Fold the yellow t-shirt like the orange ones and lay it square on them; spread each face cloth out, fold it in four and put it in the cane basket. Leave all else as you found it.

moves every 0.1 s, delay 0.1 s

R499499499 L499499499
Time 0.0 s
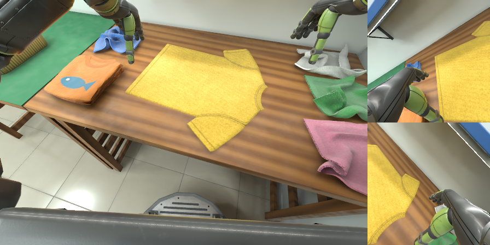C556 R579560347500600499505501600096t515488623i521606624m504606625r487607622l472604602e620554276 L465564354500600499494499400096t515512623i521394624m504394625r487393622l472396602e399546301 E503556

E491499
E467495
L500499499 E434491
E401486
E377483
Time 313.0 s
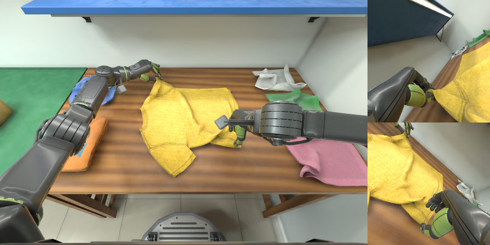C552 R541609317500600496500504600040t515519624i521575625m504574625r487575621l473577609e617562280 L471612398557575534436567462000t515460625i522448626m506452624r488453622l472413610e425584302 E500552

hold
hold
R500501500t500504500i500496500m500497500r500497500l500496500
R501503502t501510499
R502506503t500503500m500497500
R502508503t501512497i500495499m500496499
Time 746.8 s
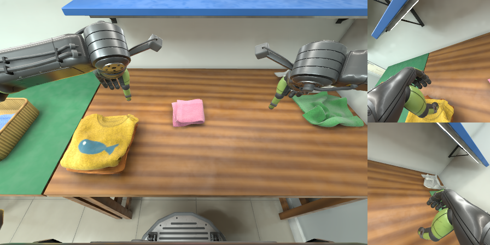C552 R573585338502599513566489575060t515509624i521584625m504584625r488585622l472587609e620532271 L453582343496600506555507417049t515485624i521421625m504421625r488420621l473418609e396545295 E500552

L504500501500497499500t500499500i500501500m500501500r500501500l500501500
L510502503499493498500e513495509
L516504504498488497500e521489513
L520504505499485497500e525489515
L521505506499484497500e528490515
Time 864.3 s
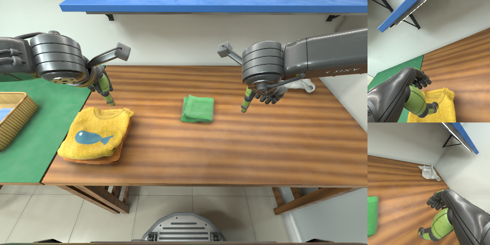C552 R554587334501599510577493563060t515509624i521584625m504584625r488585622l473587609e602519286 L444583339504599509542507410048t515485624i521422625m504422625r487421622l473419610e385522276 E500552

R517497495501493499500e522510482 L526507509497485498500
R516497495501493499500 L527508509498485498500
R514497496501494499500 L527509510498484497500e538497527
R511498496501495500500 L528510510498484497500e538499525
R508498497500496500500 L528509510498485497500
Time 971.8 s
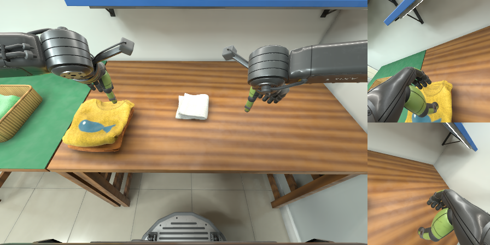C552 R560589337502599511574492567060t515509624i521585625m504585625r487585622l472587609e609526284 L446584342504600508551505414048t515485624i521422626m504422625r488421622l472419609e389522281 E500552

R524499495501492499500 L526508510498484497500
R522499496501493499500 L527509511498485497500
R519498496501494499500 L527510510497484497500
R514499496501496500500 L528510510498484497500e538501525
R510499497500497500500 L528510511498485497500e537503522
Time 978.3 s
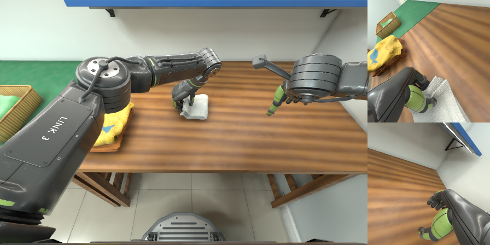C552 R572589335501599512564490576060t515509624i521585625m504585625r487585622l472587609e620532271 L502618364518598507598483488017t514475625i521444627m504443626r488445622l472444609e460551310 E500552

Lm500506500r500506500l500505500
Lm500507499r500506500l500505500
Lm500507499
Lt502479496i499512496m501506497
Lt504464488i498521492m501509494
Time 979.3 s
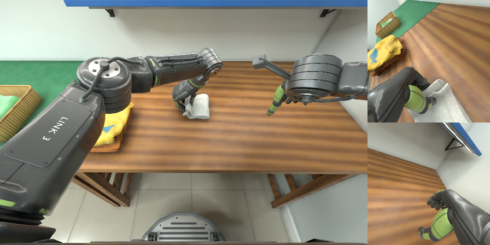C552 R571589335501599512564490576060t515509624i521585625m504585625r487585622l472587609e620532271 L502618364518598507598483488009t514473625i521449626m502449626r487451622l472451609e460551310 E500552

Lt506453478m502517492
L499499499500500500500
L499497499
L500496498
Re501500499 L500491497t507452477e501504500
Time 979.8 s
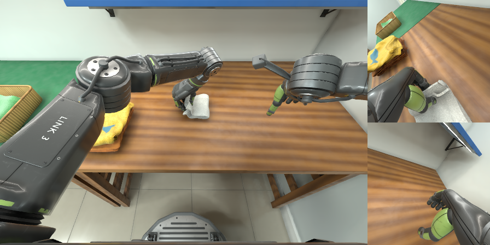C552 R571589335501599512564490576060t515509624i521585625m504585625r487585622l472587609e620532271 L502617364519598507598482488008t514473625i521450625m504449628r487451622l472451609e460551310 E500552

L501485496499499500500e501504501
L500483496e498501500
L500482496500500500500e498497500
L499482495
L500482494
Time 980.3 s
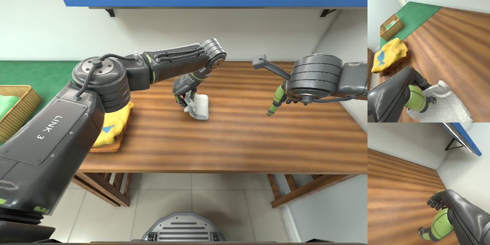C552 R571589334501599512564490576060t515509624i521585625m504585625r487585622l472587609e620531271 L503610362518598506598483489007t514472625i521450625m504449628r487451622l472451609e459551310 E500552

L499482493500501501500
L499483492
L498484491500501501500
L498484491
L497485491500502501500
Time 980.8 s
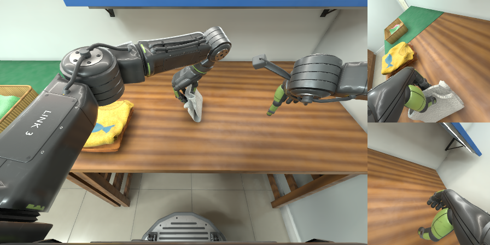C552 R571589334501599512564490576060t515509624i521585625m504585625r487585622l472587609e620531271 L503601359516599506598485487007t514472625i521450625m504449628r487451622l472451609e457546311 E500552

L496485491e494485499
L494485491500502501500
L492485491500503501500
L492485491500504501500t506453477e490486499
L491486491500504501500e491482498
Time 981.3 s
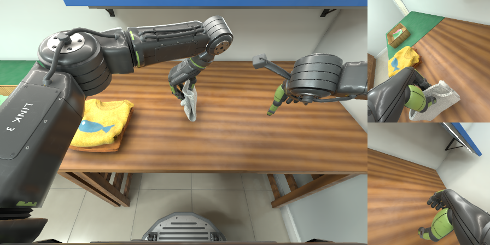C552 R571589334501599512564490576060t515509624i521585625m504585625r487585622l472587609e620531271 L500593354514599506598487482008t515472625i521450626m504448628r487451622l472451609e452540310 E500552

L491488491500503501500e491482497
L491490492500503501500e492485497
L493492494500502501500e494488497
L495494495500502501500e497491498
hold
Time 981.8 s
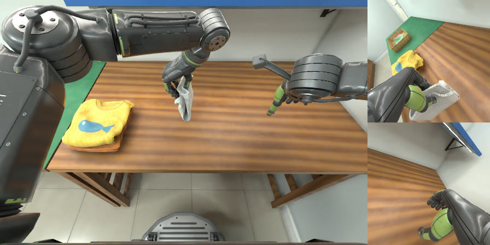C552 R572589334501599512564490576060t515509624i521585625m504585625r487585622l472587609e620532271 L496588351513599505597489477007t515472625i521450626m504448628r487451622l472451609e447531309 E500552

hold
hold
L499499499
hold
L498498498
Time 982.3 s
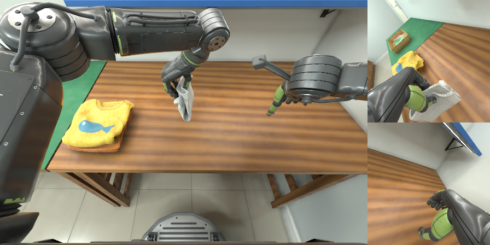C552 R572590334501599512564490576060t515509624i521585625m504585625r487585622l472587609e620532271 L496588351512599505597490476007t515472625i521450626m504448628r487451622l472451609e447530309 E500552

L496494497501501500500
L492489496501502501500e495487496
L488484494500504501500e491477492
L484480492500506502500e489475491
L482480491500506502500e486476490
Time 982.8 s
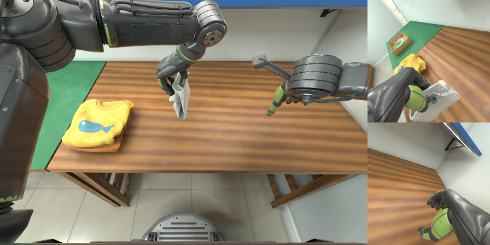C552 R571589334501599512564490576060t515509624i521585625m504585625r487585622l472587609e620531271 L492583349511599505596491472007t515471625i521449626m504448628r487451622l472451609e444525307 E500552

L481482491500505502500e484480490
L480483492500505502500
L480484493500506502500
L479486493501506502500e481486490
L478487493501506502500m502517490e482482486
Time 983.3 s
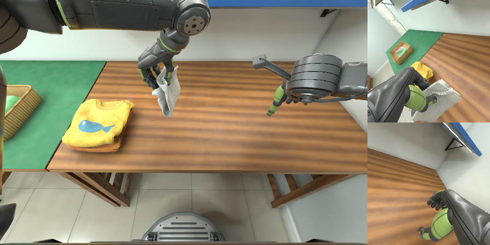C552 R572589335501599512564490576060t515509624i521585625m504585625r487585622l472587609e620532271 L482574345507600505592495462007t516471625i521449626m504448628r487452622l472451609e434515302 E500552

L477488493501505502500e481485486
L476489494500505502500m502517490e479491489
L477490495500505502500
L480492495501504501500
L485495496501503501500
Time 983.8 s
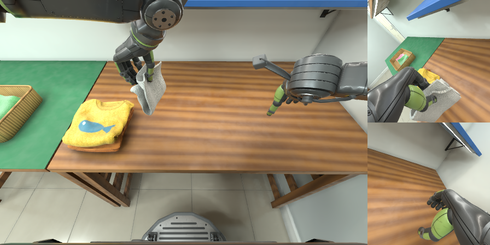C552 R572589335501599512564490576060t515509624i521585625m504585625r487585622l472587609e620532271 L470569342504600506588499453007t517470625i521448626m504448628r487452622l472451609e423508295 E500552

L489496497
L494498498500501501500
hold
hold
hold
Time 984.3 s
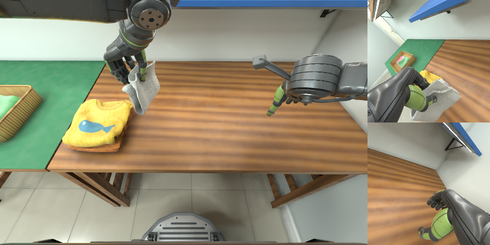C552 R572590335501599512564490576060t515509624i521585625m504585625r487585622l472587609e620532271 L466568342503600506587500450007t517470625i521448626m504448628r487452622l472451609e418508293 E500552

hold
hold
B500502500
B500510500
B501522500
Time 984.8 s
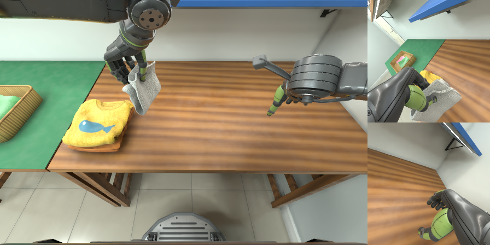C552 R572590335501599512564490576060t515509624i521585625m504585625r487585622l472587609e620532271 L466568342503600506587501451007t517470625i521448626m504448628r487452622l472451609e418508293 E500552

L495499499 B501534500
B502544500
B502553500
B502558499
B502562499
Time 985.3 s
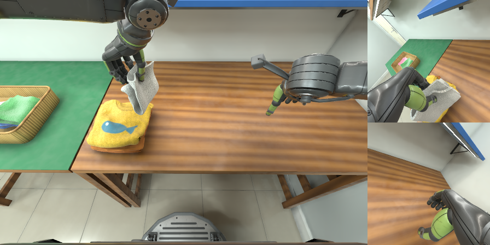C552 R571589335501599512564490576060t515509624i521585625m504585625r487585622l472587609e623531271 L465568342503600506587500451007t517470625i521448626m504448628r487452622l472451609e420508293 E500552

B502565500
B502564500
L498499499500500499500 B502561500
L500499499 B502555500
B502548500
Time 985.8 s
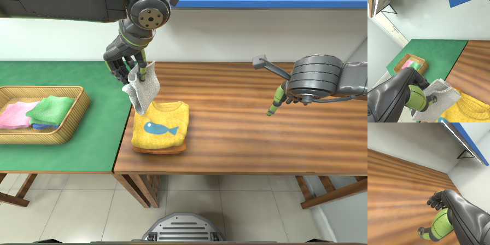C552 R572589335501599512564490576060t515509624i521585625m504585625r487585622l472587609e624532271 L466568342504600506587500451007t518470625i521448626m504448628r487452622l472451609e422508293 E500552

B501539499
B501529499
B500517500
hold
hold
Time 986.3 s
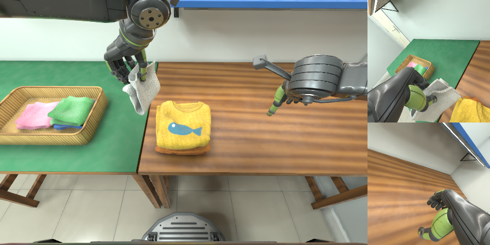C552 R572589334502599512564490576060t515509624i521585625m504585625r487585622l472587609e622532270 L467568342504600506587499451007t518470625i521448626m504448628r487452622l472451609e420508293 E500552

hold
hold
hold
hold
hold
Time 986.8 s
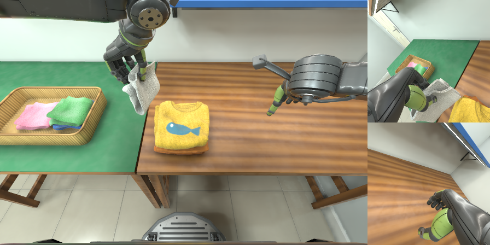C552 R572590335501599512564490576060t515509624i521585625m504585625r487585622l472587609e620532271 L466568342504600506587500451007t518470625i521448626m504448628r487452622l472451609e418508293 E500552

hold
hold
L499499499
L497499499
L492499499500499500500
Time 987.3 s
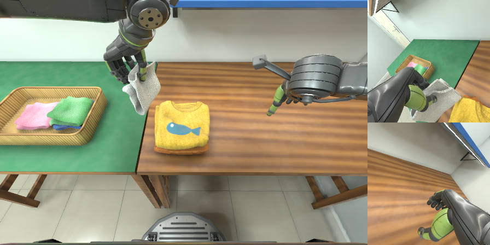C552 R572590335501599512564490576060t515509624i521585625m504585625r487585622l472587609e620532271 L466568342504600506587500451007t518470625i521448626m504448628r487452622l472451609e418508293 E500552

L485499499500498500500
L476498499499497499500
L469498499499496499500
L465499499499495500500
L465499499499495500500
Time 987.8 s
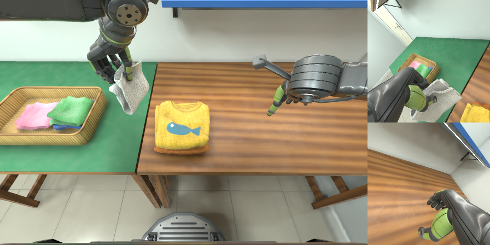C552 R572590335501599512564490576060t515509624i521585625m504585625r487585622l472587609e620532271 L455567342504600505589498455007t517470625i521448626m504448628r487452622l472451609e411509290 E500552

L467498499499495499500e479503487
L467499499500495499500e480503487
L467499499500495499500e480505488
L467499500499495499500e481506488
L466499500499496499500
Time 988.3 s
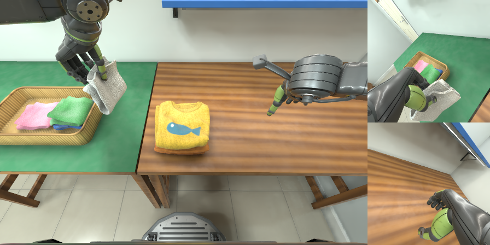C552 R572590335501599512564490576060t515509624i521585625m504585625r487585622l472587609e621532271 L437567342505600504593497464007t517470625i521448626m504448628r487452622l472451609e399512284 E500552

L467499500499496499500
L467499500499495499500
L467499500500495499500
L467499500500495499500
L467498500500495499500
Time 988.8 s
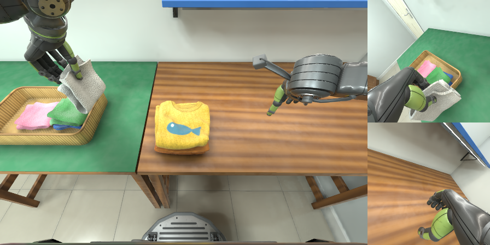C552 R572589335501599512564490576060t515509624i521585625m504585625r487585622l472587609e621532271 L419567342507600503596494472007t516471625i521448626m504448628r487452622l472451609e389517277 E500552

L467499501500496498500e488505488
L466499502499496498500
L464499503499495498500
L463501503500495498500
L464501503500495498500
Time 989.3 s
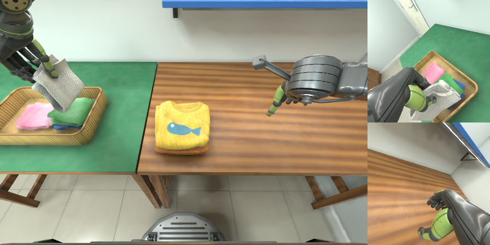C552 R572590335501599512564490576060t515509624i521585625m504585625r487585622l472587609e621532271 L400568344511599503598490480007t515471625i521449626m504448628r487452622l472451609e382521271 E500552

L464500504500495498500
L465501505500496498500e496504495
L467501505500496498500
L469501504500495497500
L471502504500496497500
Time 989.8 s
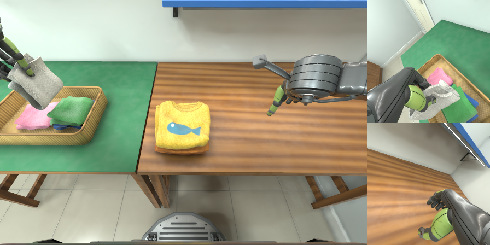C552 R572589335501599512564490576060t515509624i521585625m504585625r487585622l472587609e621532271 L381568347515599503598486489007t515471625i521449626m504448628r487452622l472451609e379524268 E500552

L475502504500496498500
L478504504500496498500
L482512503500497498500
L484520502500497498500
L487525502501497499500
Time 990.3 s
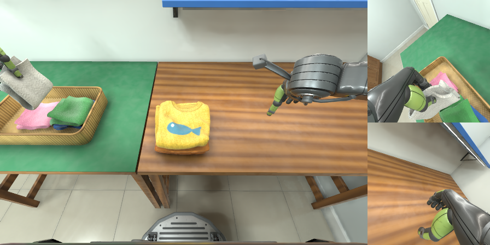C552 R572589335501599512564490576060t515509624i521585625m504585625r487585622l472587609e621532271 L368575349519598504598481496007t514471625i521449626m504448628r487452622l472451609e378529269 E500552

L490525502501497499500
L493520501
L496514500500499499500
L499506499
hold
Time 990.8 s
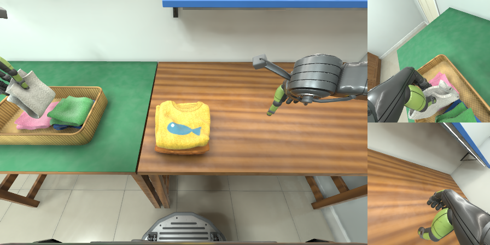C552 R572589335501599512564490576060t515509624i521585625m504585625r487585622l472587609e621532271 L364585350520598505598480499007t514471625i521449626m504448628r487452622l472451609e378533270 E500552

hold
hold
hold
L502498499
L503498499
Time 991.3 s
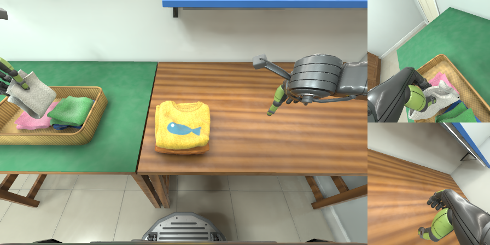C552 R572589335501599512564490576060t515509624i521585625m504585625r487585622l472587609e621532271 L364585350520598505598480499007t514471625i521449626m504448628r487452622l472451609e377533270 E500552

hold
hold
hold
hold
hold
